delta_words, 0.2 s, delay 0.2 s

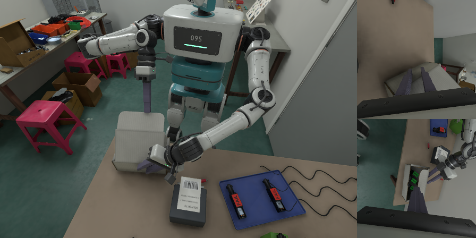R -120 464 485, -3 87 -49, -6 -49 -87, 0. L -129 620 308, -66 74 12, -74 -67 4, 30. Base. Camera 690, 1 73 68, 100 -1 0

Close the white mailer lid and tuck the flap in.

R left 1 down 48 near 5 tipnear 4 L left 1 down 1 away 4 cw 1 B500500500
